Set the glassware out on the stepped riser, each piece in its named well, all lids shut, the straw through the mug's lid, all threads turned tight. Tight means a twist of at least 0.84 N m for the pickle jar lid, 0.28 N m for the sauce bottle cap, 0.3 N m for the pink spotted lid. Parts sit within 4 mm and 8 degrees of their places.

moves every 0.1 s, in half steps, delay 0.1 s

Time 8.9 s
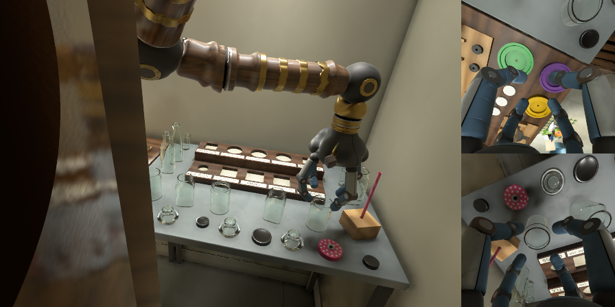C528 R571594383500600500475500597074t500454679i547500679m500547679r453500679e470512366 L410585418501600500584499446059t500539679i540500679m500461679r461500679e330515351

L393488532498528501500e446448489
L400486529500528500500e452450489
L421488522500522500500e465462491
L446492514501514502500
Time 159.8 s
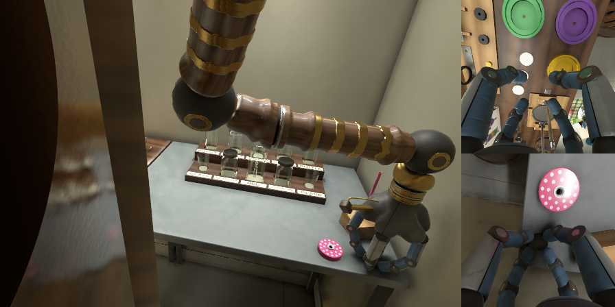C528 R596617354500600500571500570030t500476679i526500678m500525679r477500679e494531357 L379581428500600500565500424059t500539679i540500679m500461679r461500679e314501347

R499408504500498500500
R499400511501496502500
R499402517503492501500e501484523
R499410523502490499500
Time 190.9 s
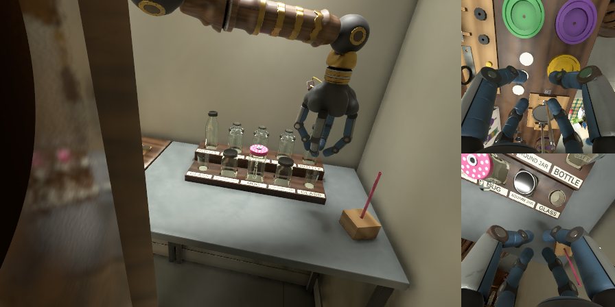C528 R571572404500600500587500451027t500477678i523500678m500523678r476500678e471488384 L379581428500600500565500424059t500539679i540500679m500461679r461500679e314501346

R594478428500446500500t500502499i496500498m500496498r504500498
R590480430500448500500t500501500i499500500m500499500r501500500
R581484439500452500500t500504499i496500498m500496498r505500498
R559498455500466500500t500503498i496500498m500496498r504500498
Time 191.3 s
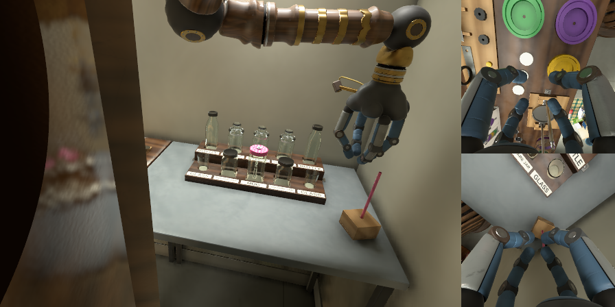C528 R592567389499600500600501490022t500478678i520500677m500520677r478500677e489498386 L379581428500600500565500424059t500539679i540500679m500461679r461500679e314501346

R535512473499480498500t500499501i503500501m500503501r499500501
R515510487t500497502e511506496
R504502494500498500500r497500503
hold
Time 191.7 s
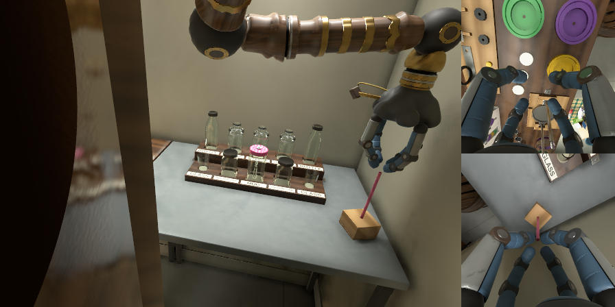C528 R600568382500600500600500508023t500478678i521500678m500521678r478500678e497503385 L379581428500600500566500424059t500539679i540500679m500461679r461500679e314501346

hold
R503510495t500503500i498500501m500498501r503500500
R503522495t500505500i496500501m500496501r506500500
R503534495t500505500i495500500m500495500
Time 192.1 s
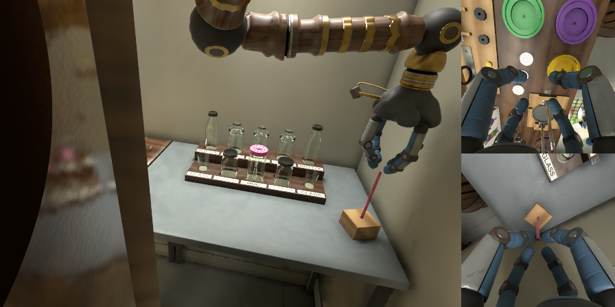C528 R600569382500600500600500508025t500478679i523500679m500522679r478500679e497503385 L379581428500600500565500424059t500539679i540500679m500461679r461500679e314500346

R501542497t500502500i497500499m500497499r503500499
R501550497t500503499i495500498m500495498r505500498
R501550497t500501500i498500500m500498500r501500500
R503540497
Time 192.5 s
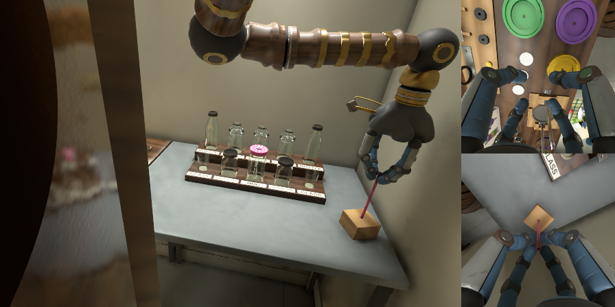C528 R600578382499600500600501508016t500483679i518500678m500518678r483500678e497507383 L379581428500600500565500424059t500539679i540500679m500461679r461500679e314500346

R501528497
R501514497
hold
hold
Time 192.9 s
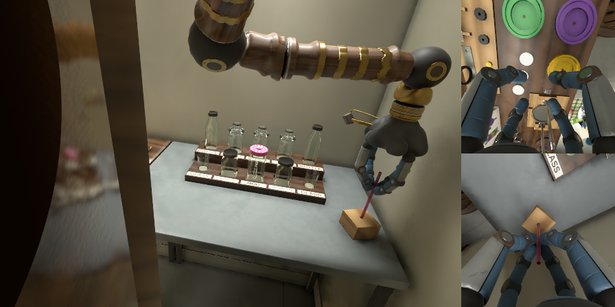C528 R600585382499600500600501508014t500483679i517500679m500517679r483500679e497509381 L379581428500600500565500424059t500539679i540500679m500461679r461500679e314500346

Rt500502500m500499500
Rm500498500
Rm500498499
Rt500502500m500497499
Rm500497499
Rt500502500m500498499
Rt500502500m500497499
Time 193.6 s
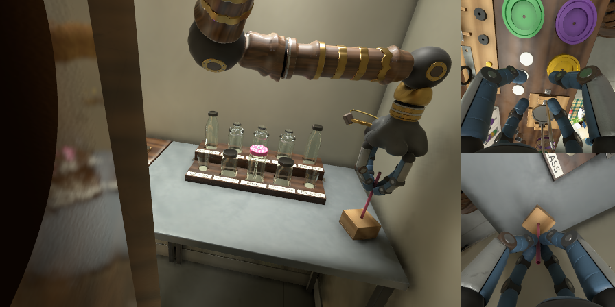C528 R600584382500600500600500508008t500486679i517500679m500514678r483500679e497509381 L379581428500600500565500424059t500539679i540500679m500461679r461500679e314500346

Rt500502499
Rt500503499
Rt500504498m500497498
hold
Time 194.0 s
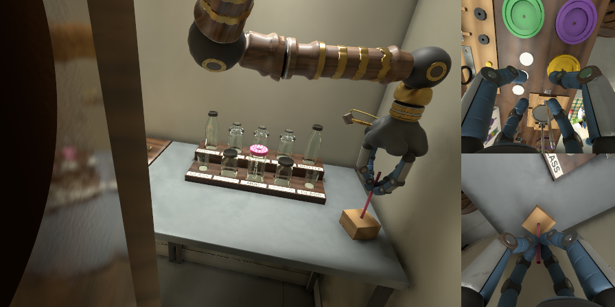C528 R600584382500600500600500508005t500488679i517500679m500512678r483500679e497509381 L379581428500600500565500424059t500539679i540500679m500461679r461500679e314500346

Rt500502499
R501498497
R501484497
R502462499e498482513
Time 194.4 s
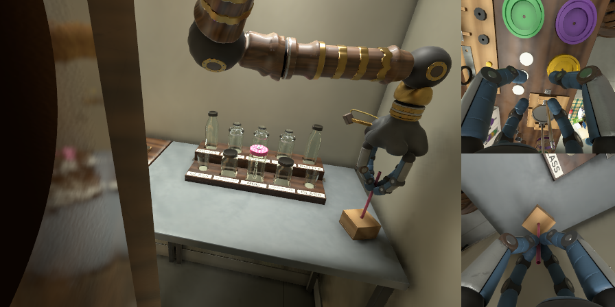C528 R600584382500600500600500508004t500489679i517500679m500512677r483500679e497509381 L379581428500600500565500424059t500539679i540500679m500461679r461500679e314500346

R502438499e499474522
R501420497e501472523
R501422497e503474520
R503436497e503476516
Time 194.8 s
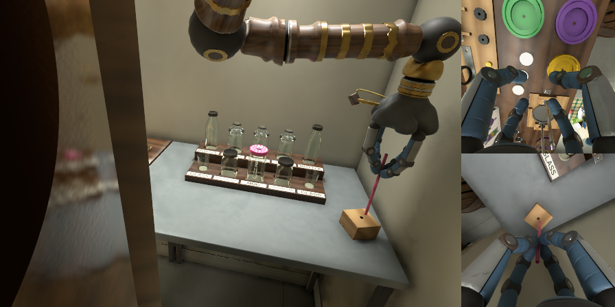C528 R600570382500600500600500508004t500489679i517500679m500512677r483500679e497505384 L379581428500600500565500424059t500539679i540500679m500461679r461500679e314501346

R504464499
hold
R501502497
hold
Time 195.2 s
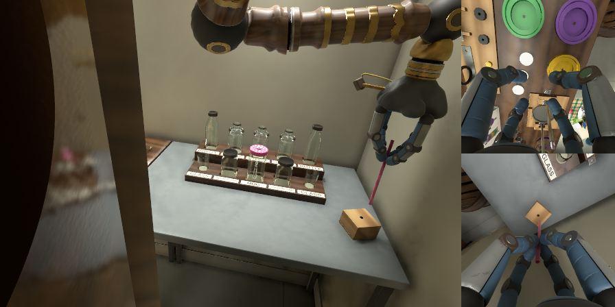C528 R601563382500600500600500508004t500489679i517500679m500512677r483500679e498501386 L379581428500600500565500424059t500539679i540500679m500461679r461500679e314500346

hold
hold
R486496509
R470492523
R444486542
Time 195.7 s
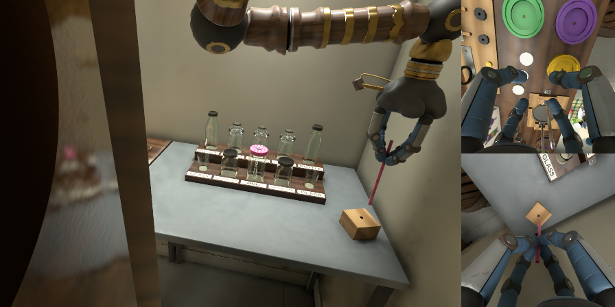C528 R599563383499600500600501508004t500489679i517500679m500512677r483500679e497501386 L379581428500600500565500424059t500539679i540500679m500461679r461500679e314500346

R422480558499500503500
R409478569e418464494
R406478572
R406476572501500502500
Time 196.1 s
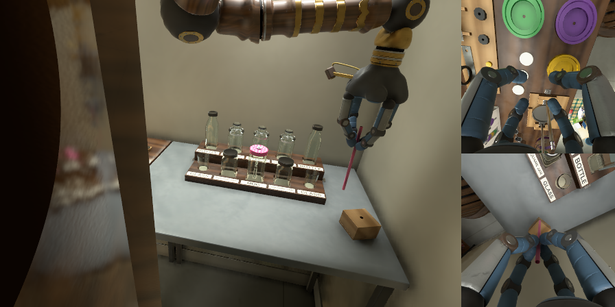C528 R584559395499600500600501508004t500489679i517500679m500512677r483500679e482496385 L379581428500600500566500424059t500539679i540500679m500461679r461500679e314500346

R408476571499500504500
R408476571
R406476572e437460483
R406478572501500504500
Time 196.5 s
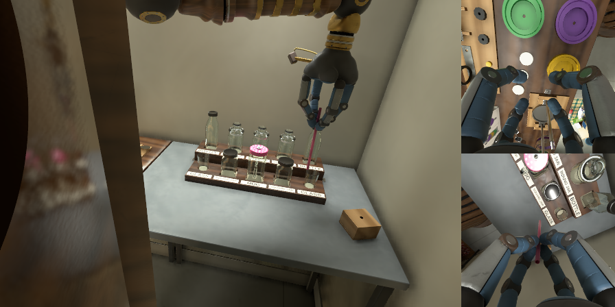C528 R563554411498600499600502508004t500489679i517500679m500512677r483500679e465489381 L379581428500600500566500424059t500539679i540500679m500461679r461500679e314501347

R405476570
R411478568
R421482560501500502500
R443498543501500504500e481480494
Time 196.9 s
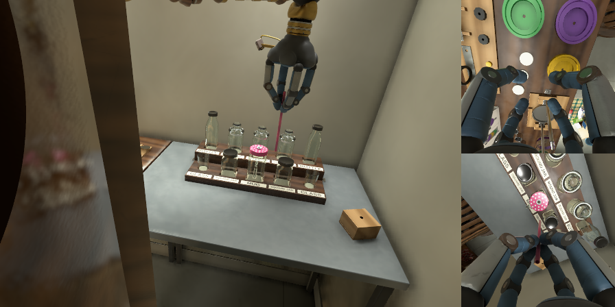C528 R542549427497600499600504508004t500489679i517500679m500512677r483500679e454482376 L379581428500600500566500424059t500539679i540500679m500461679r461500679e314501347

R467510526e491488497
R489510510
hold
hold
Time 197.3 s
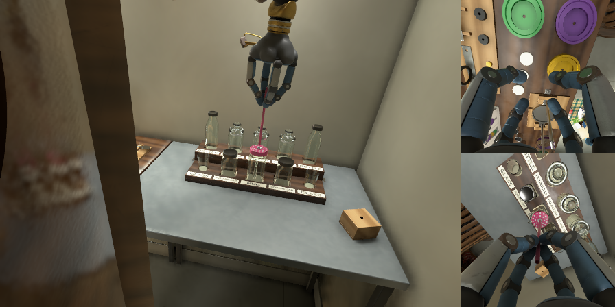C528 R532550434495600499600505508004t500489679i517500679m500512677r483500679e450479375 L379581428500600500565500424059t500539679i540500679m500461679r461500679e314500347

hold
R501502496
R503506495
R503514497
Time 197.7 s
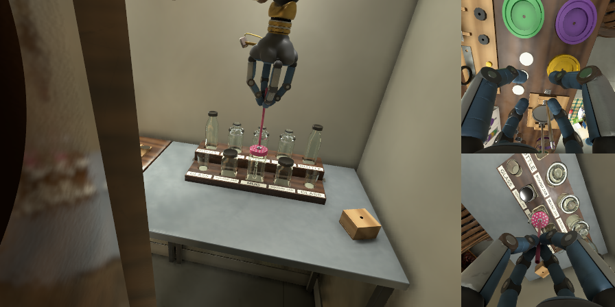C528 R532550434495600500600505508004t500489679i517500679m500512677r483500679e450479375 L379581428500600500565500424059t500539679i540500679m500461679r461500679e314500347

R503518497
R503512497
hold
hold
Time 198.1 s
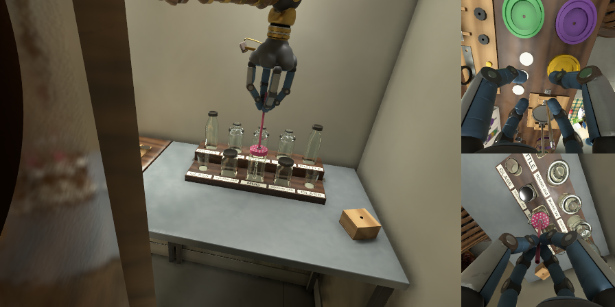C528 R533554433495600499600505508004t500489679i517500679m500512677r483500679e451481374 L379581428500600500566500424059t500539679i540500679m500461679r461500679e314500347

R501522497
R501548497
R501564497
R502570499
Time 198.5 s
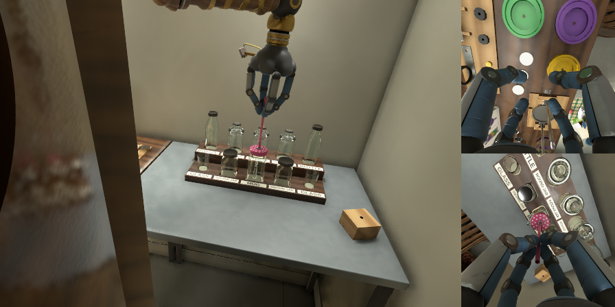C528 R533557433495600499600505508004t500489679i517500679m500512677r483500679e451483373 L379581428500600500565500424059t500539679i540500679m500461679r461500679e314500347

R504574499e513530494
R503574497e513528496
R501562497e513524496
R501546496
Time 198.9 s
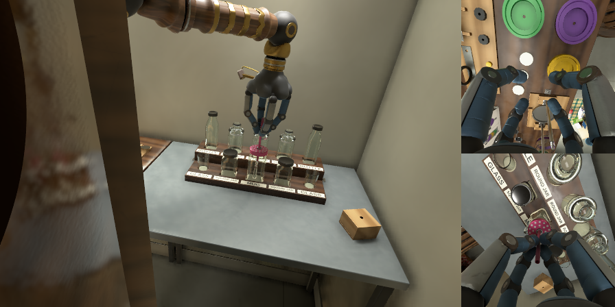C528 R533575434495600499600505508004t500489679i517500679m500512677r483500679e454490372 L379581428500600500565500424059t500539679i540500679m500461679r461500679e314501347

R501524497
R501506497
hold
hold
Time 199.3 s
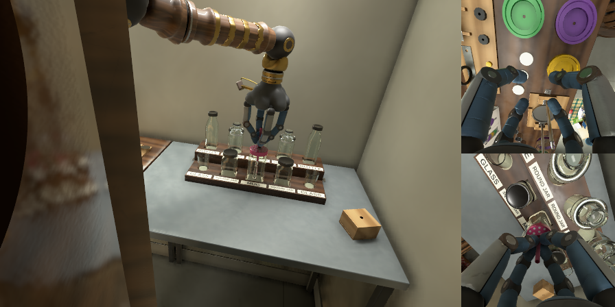C528 R533581433495600499600505508004t500489679i517500679m500512677r483500679e455493371 L379581428500600500565500424059t500539679i540500679m500461679r461500679e314500347

Rm500498499
Rt500501500m500499500
Rt500499500i501500500m500501500
Rt500498500i502500500m500501500r498500500
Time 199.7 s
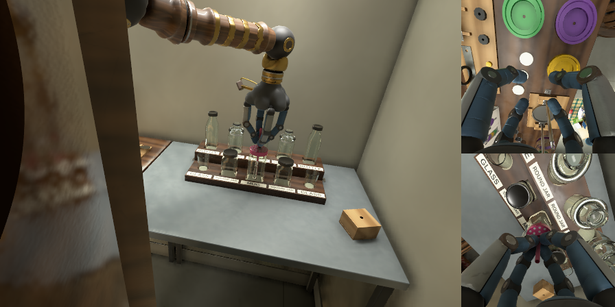C528 R533581433495600500600505508005t500488679i517500679m500512678r483500679e455493371 L379581428500600500565500424059t500539679i540500679m500461679r461500679e314500347

Rt500498500i503500500m500502500r497500500
Rt500497500i503500500m500503500r496500500
Rt500493500i506500500m500506500r494500500
Rt500487500i510500500m500512501r490500500
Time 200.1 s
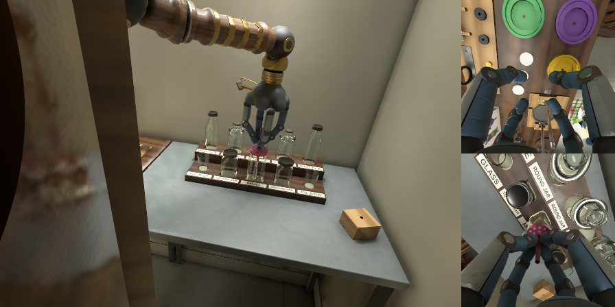C528 R533581433495600500600505508009t500486679i519500679m500514677r481500679e455493371 L379581428500600500565500424059t500539679i540500679m500461679r461500679e314500347

Rt500484500i515500500m500517501r486500500
Rt500486500i513500500m500516501r487500500
Ri508500500r493500500
Rt500496500i502500500m500505501
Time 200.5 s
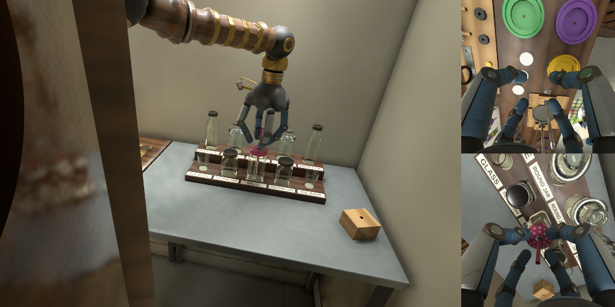C528 R533581433495600500600505508044t500468679i534500678m500532678r467500679e455493371 L379581428500600500565500424059t500539679i540500679m500461679r461500679e314500347

hold
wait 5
R503492497
R503468497
R501444497
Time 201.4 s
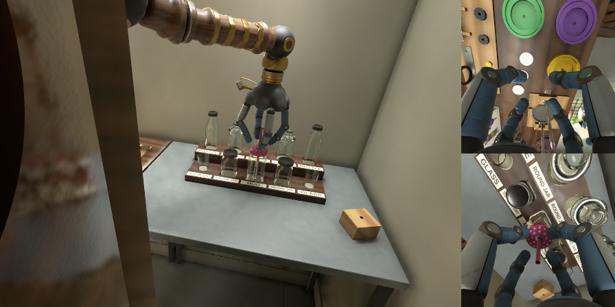C528 R533581433495600500600505508050t500465679i534500678m500535679r466500679e455493371 L379581428500600500565500424059t500539679i540500679m500461679r461500679e314500347

R501430496
R499428485
R495444460499500498500e473480488
R489468430499500496500e457492466
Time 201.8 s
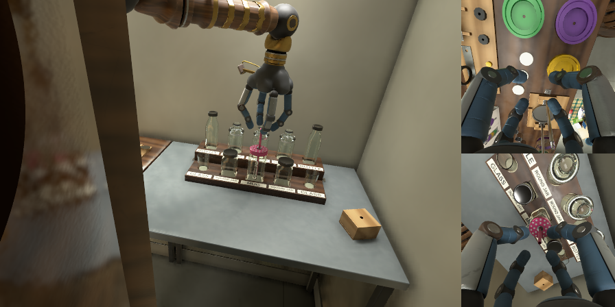C528 R532567432495600500600505508050t500465679i534500678m500535679r466500679e452488371 L379581428500600500565500424059t500539679i540500679m500461679r461500679e314500347

R483488400499500496500
R479498387499500496500
R484502402499500496500
R491502429499500496500
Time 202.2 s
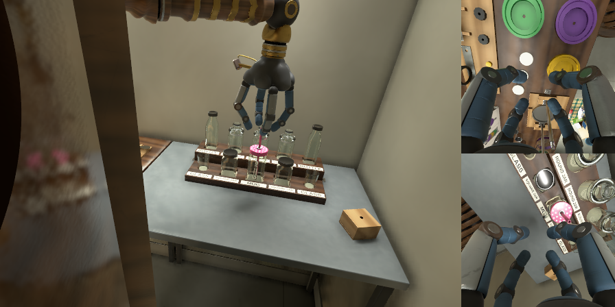C528 R529563413498600500600502508050t500465679i534500678m500535679r466500679e441489360 L379581428500600500565500424059t500539679i540500679m500461679r461500679e314500347

R496502463
hold
hold
hold
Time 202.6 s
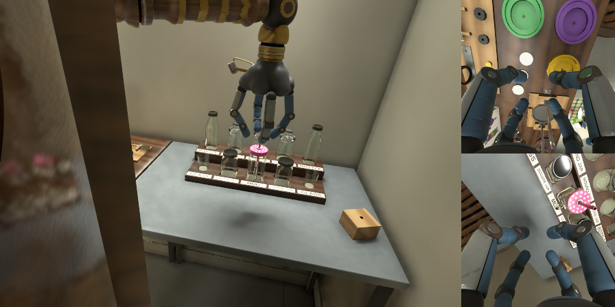C528 R527563404500600500600500508050t500465679i534500678m500535679r466500679e437491353 L379581428500600500565500424059t500539679i540500679m500461679r461500679e314500347

hold
hold
hold
hold
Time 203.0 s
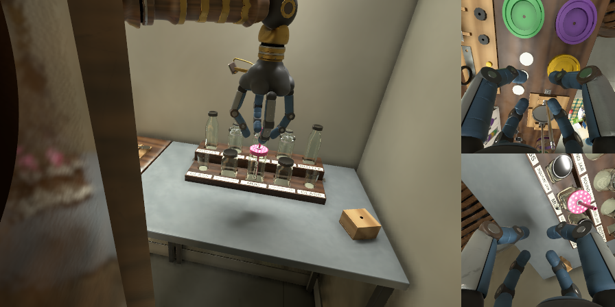C528 R527563404500600500600500508050t500465679i534500678m500535679r466500679e437490353 L379581428500600500565500424059t500539679i540500679m500461679r461500679e314501347

hold
hold
hold
hold
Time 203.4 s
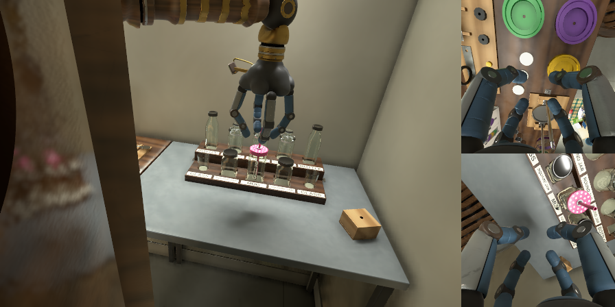C528 R527563404500600500600500508050t500465679i534500678m500535679r466500679e437490353 L379581428500600500565500424059t500539679i540500679m500461679r461500679e314501347

hold
hold
hold
hold
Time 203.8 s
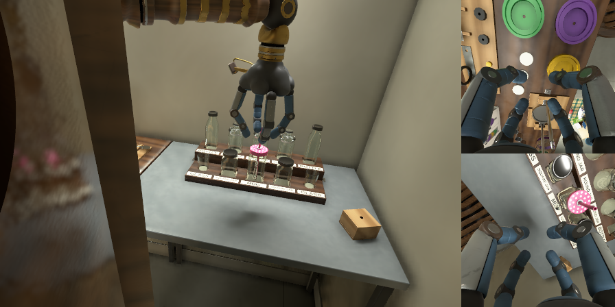C528 R527563404500600500600500508050t500465679i534500678m500535679r466500679e437490353 L379581428500600500565500424059t500539679i540500679m500461679r461500679e314501347

done
